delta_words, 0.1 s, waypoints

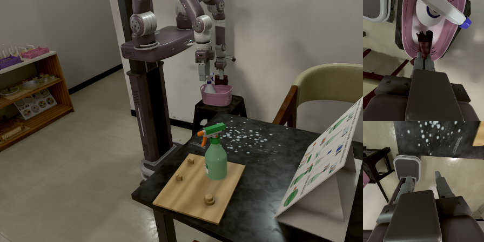R 58 485 1242, -1 100 0, -34 0 -94, 56. L 215 800 1986, 1 100 1, 40 -1 92, 8. Base. Camera 1488, -5 49 87, 100 10 0

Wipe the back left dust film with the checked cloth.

R left 1 down 1 tipaway 0 L up 53 tipnear 1 tipleft 1 close 2 B500501500
